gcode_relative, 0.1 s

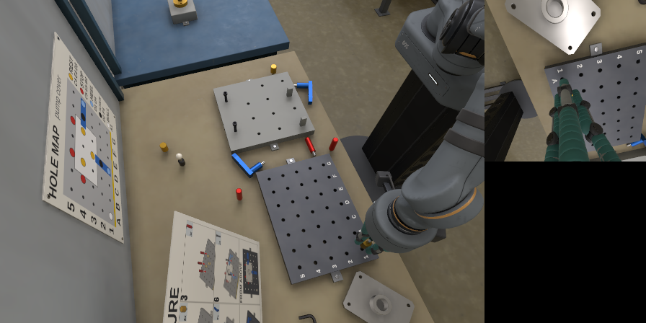R 444 412 931, 0 0 -100, 87 49 0, 18. Base. Camera 731 486 1606, -9 -47 -88, -96 26 -4

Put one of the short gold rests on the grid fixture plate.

G91 G1 X10.3 Y-15.5 Z4.5 A0.0 B0.0 C0.0 S1.3
